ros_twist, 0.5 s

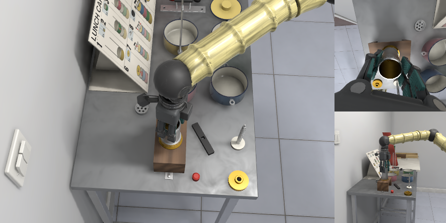R 739 -282 159, 0 0 -100, -29 -96 0, 49. Base. Camera 700 206 1157, 5 -47 -88, -99 -12 1

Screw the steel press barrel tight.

twist: {linear: {x: 0.002, y: 0.000, z: 0.000}, angular: {x: 0.00, y: 0.00, z: 0.00}}
gripper: {position: 0.039}
cmd_vel: {linear: {x: 0.000, y: 0.000}, angular: {z: 0.000}}
